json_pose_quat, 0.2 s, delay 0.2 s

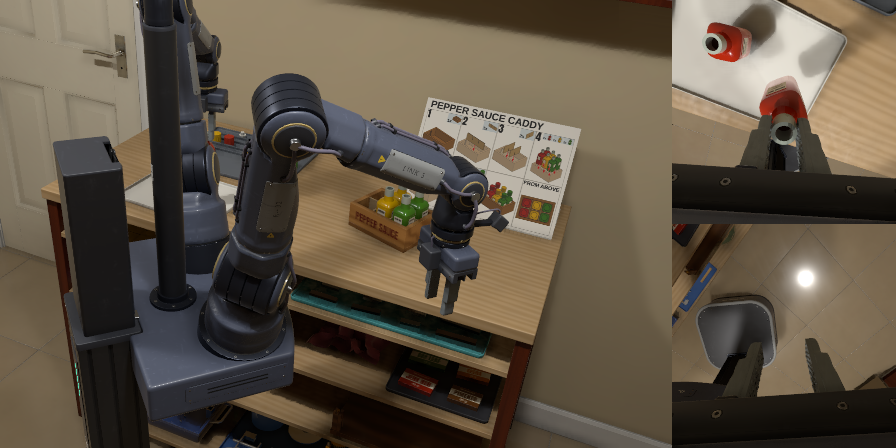R 349 -331 242, 0 0 -100, 0 -100 0, 40. L 189 524 206, 0 0 -100, 85 -53 0, 22. Base. Camera -283 -1138 962, 40 77 -50, 90 -42 7
{"right": {"position": [0.349, -0.331, 0.242], "rotation": [0.000, -1.000, 0.001, 0.001], "gripper": 0.040}, "left": {"position": [0.189, 0.524, 0.206], "rotation": [0.001, -0.875, -0.484, 0.001], "gripper": 0.022}, "base": [0.000, 0.000, 0.000]}

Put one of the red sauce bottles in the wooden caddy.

{"right": {"position": [0.350, -0.331, 0.241], "rotation": [0.001, -1.000, 0.001, 0.001]}, "left": {"position": [0.297, 0.484, 0.236], "rotation": [0.002, -0.936, -0.352, 0.000], "gripper": 0.000}}
